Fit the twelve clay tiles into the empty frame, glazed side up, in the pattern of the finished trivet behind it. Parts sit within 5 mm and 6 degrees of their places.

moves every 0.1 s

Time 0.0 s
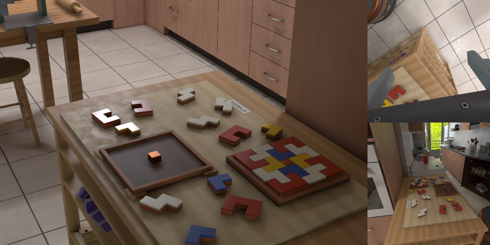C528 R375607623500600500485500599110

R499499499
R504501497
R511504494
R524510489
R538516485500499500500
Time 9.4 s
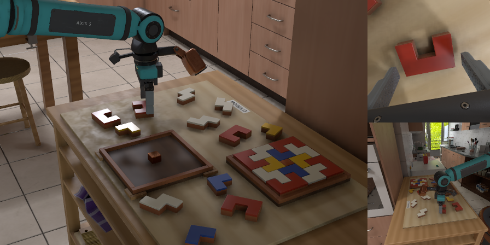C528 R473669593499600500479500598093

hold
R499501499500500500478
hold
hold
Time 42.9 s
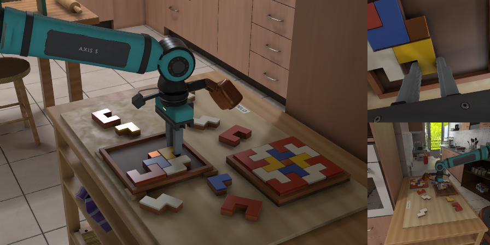C528 R493668530500600500453500588024

R499500499500500500506
hold
hold
hold
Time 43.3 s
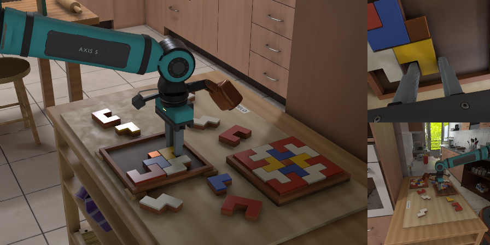C528 R493669530500600500453500588030

hold
R499492500
R500486499
R502479497500499500500
R505477492500497500540
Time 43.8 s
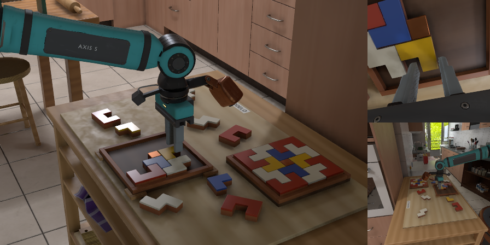C528 R493665530500600500453500588030

R512481482500492500540
R520488470500488500540
R531494456500483500539
R538497445500479500500
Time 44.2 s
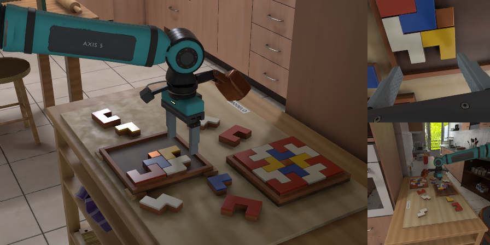C528 R499661522500600500443500582092

R543498439500477500500
R544499437500476500500
R544500437500476500500
R543501438500477500500
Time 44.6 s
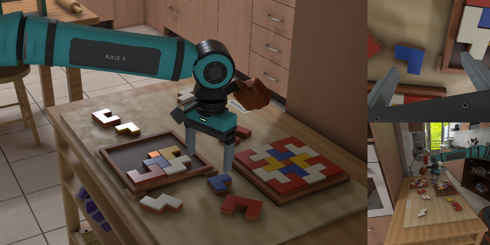C528 R515660501499600501422499563093

R539504444499478499500
R534507452499480499500
R525508464499484499500
R518507474500488500500
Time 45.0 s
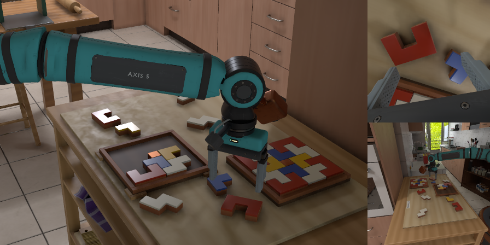C528 R527663483500600500409500542093

R511504485500493500500
R506502491500496500500
R502500497
hold
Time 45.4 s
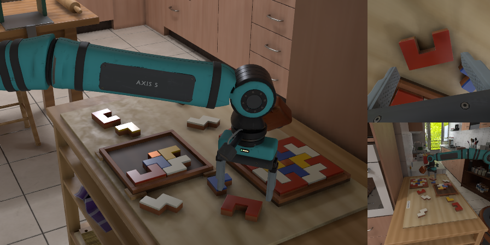C528 R530664479500600500407499536093

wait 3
R499499501
R499499502
hold
hold
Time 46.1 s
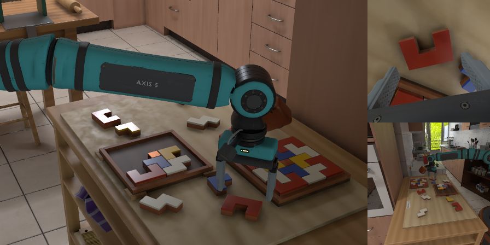C528 R530664479500600500407500536093

hold
R498503501
R498509500500499500500
R498513500
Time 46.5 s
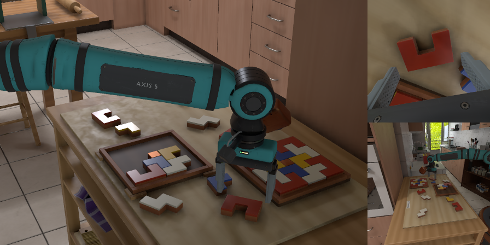C528 R530666480500600500406500535093

R498514500
R498510500500499500500
R498507501
hold
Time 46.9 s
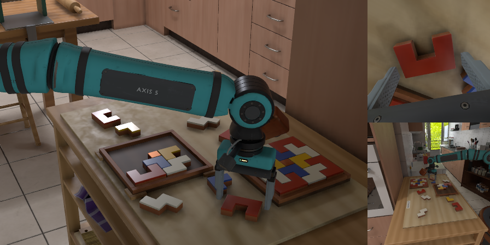C528 R530670479499600500406499534093

R499501501500500500478
hold
hold
hold
R499498500
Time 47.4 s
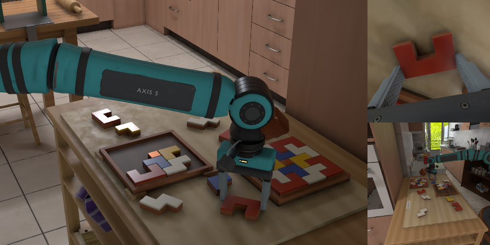C528 R530671480499600500406499534077

R499492500500500500492
R499485501
R497477504499502500500
R494473509499504499500
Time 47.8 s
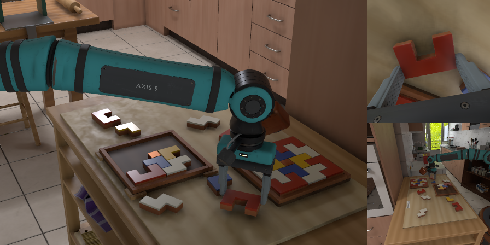C528 R530666480499600500407499536077

R488473519500509499500
R480477531500515500500
R472483545500521500500
R466490557500526500500
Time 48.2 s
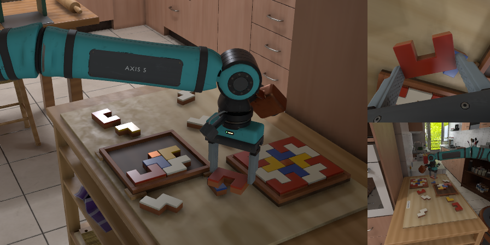C528 R523659491499600500415500552077

R462495564500528500500
R460500565500529500500
R464505559500528500500
R469508551500525500500
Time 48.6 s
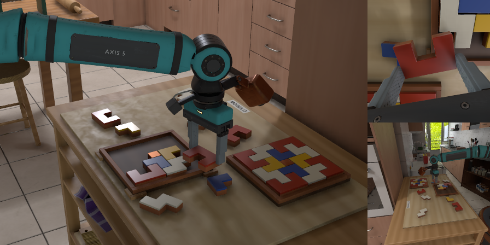C528 R510660512500600499437500578077

R476508538501520500500
R482507527501515500500
R489504516501509500500
R494502509500505500500
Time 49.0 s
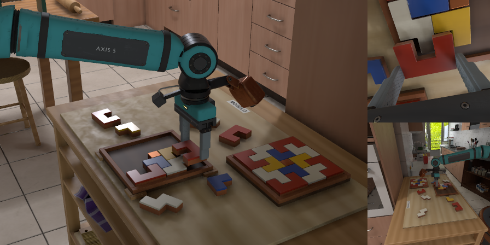C528 R505663521500600500451500587077

hold
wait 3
R499499500
hold
R499499499
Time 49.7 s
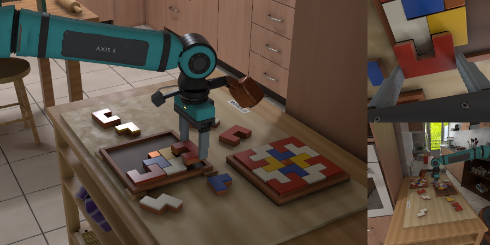C528 R504663522500600500452500588077

hold
hold
R499499499
R500500499500501500500
R500501499
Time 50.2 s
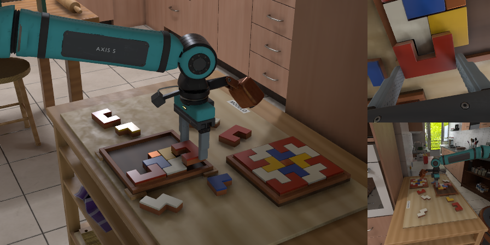C528 R505663522500600500452500588077

R500502499
R499503499
R499504499
R499504500
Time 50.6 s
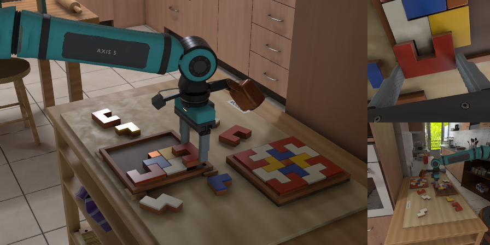C528 R505665522500600500453500588077

R499505500
R499505500
R499505500
R499504500
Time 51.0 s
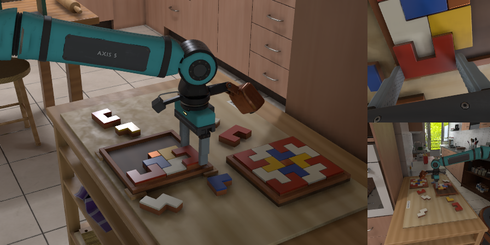C528 R505667522499600500453500588077

R499504500
R499503499
hold
R500500499500500500510
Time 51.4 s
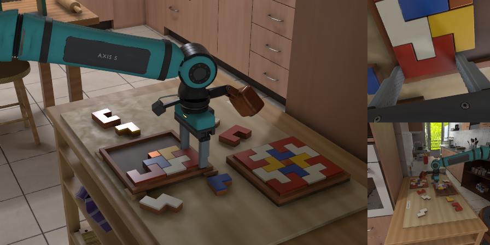C528 R505669522499600500453500588077

R500499500500500500505
hold
R499499500
hold
hold
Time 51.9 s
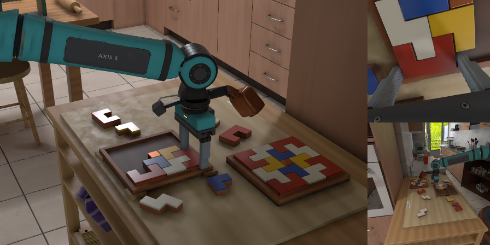C528 R505669522499600500453500588082

hold
R499493500
R499487499
R501479495
R504476489500501500486
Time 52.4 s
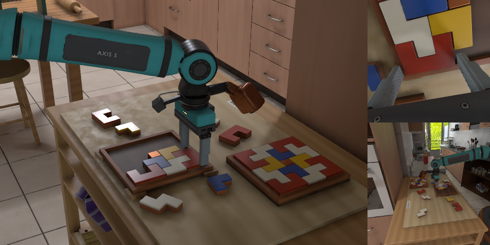C528 R505666521499600500453500588082

R511481476500502500500
R517489463500504500500
R523500451500505500500
R524505448500505500500
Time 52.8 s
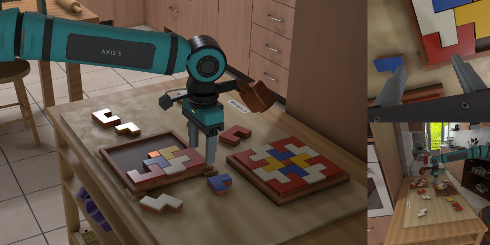C528 R510661511499600500456500590068

R520507454500504500500
R515507465500503499500
R509504479
R505502488
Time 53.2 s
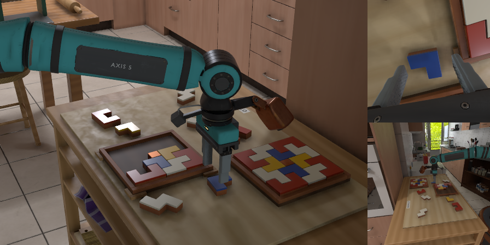C528 R516664498500600501460499591068

hold
hold
hold
R499499500500501500500
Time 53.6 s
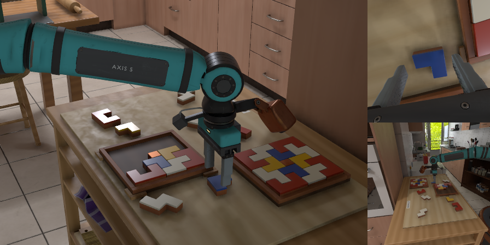C528 R517664496500600500460500591068

hold
hold
R499504501
R499509501500501500500
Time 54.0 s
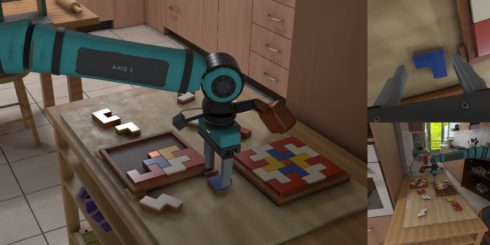C528 R517665496500600501460499592068

R498514501500502500500
R499514500
R499510500
R499507500
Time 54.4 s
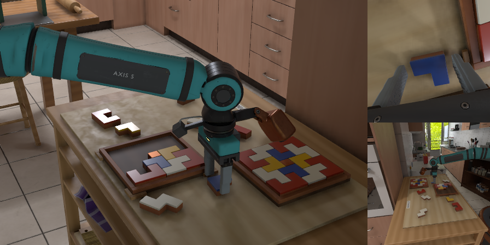C528 R517670496500600501462499593068

hold
R499501500500500500477
hold
hold
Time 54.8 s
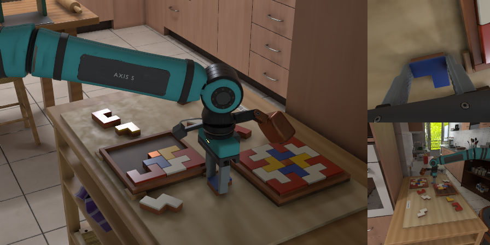C528 R517671496500600501462499593050

hold
R499498500
R499493500500500500493
R499486501
R497478502500498500504
R495473504500495500500
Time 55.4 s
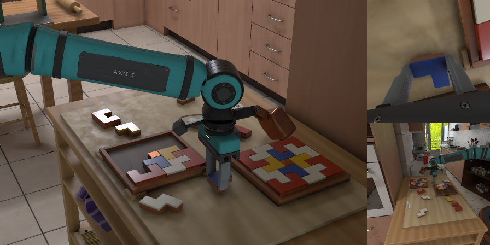C528 R517667497500600501462499592050

R490473509500488500500
R485477514500480500500
R477484521500471500500
R472489526500465500500
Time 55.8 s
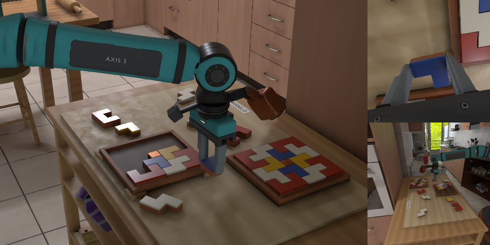C528 R513660501499600500444500583050

R469494529500462500500
R468496530500461500500
R468499530500460500500
R468499530501460500500
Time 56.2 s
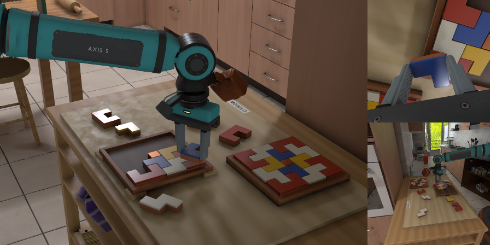C528 R502659511500600499413500549050

R469499530501460500500
R469498530501460500500
R468500530500460501500
R468501529500461501500
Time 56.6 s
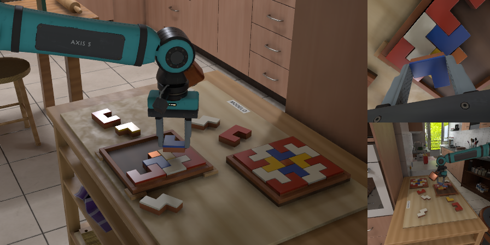C528 R492659521500600500400500503050

R471505526500463501500
R476508522501466500500
R482508517501473500500
R486508512500480500500
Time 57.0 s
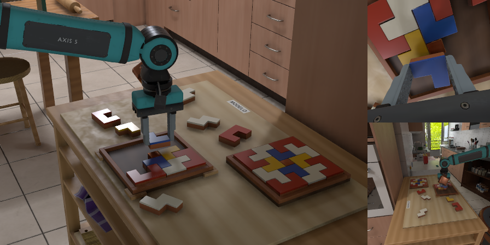C528 R483662529500600500407500462050

R491504507500488500500
R494502503
R497500501
R499499500500499500500
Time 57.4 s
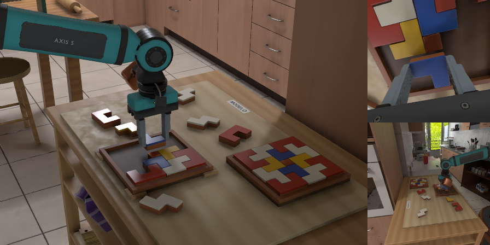C528 R481663531500600500412500453050

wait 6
R499498499
hold
hold
hold
R499500499
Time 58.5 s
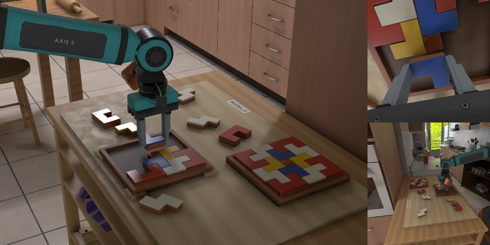C528 R481663531500600500412500452050

R499501499500501500500
R499502499
R499503499
R499504500
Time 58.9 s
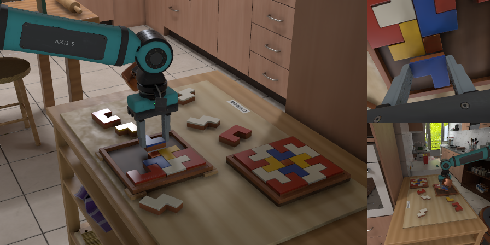C528 R481664531500600499412500453050

R499505500
R500505500
R499505499
R499505499
